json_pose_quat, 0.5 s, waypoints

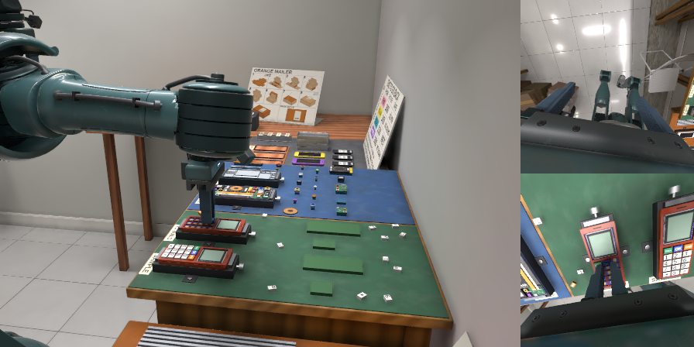R 314 -356 46, 0 1 -100, -94 -33 0, 13. L 313 162 269, 0 0 -100, 0 -100 0, 110. Base. Camera -349 -828 428, 83 44 -34, 47 -88 0
{"right": {"position": [0.314, -0.356, 0.046], "rotation": [0.003, -0.816, 0.578, 0.000], "gripper": 0.013}, "left": {"position": [0.313, 0.162, 0.269], "rotation": [0.001, 1.000, 0.001, 0.000], "gripper": 0.110}, "base": [0.000, 0.000, 0.000]}

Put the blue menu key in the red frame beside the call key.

{"right": {"position": [0.314, -0.356, 0.045], "gripper": 0.017}}
